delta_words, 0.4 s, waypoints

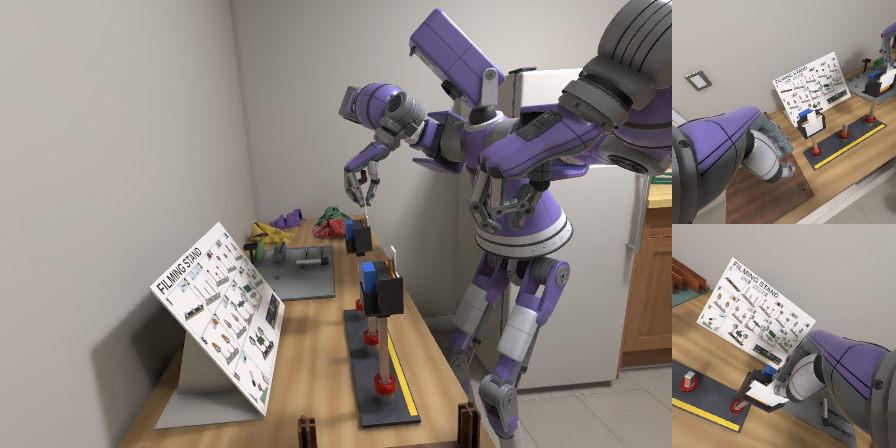R 54 168 849, 0 100 3, -100 0 2, 0, tips 15 37 125, 24 50 125, 7 51 124, -10 43 56. L 203 123 443, 2 97 26, 100 0 -6, 13, tips 15 -33 124, 24 -60 126, 6 -61 125, -10 -40 66. Base. Camera 1283, -2 25 97, 100 6 0

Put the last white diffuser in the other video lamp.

R right 3 down 10 tipleft 1t503514496i499499499m499493496r500500500 L right 0 close 1i500499500r500500500 B500500500
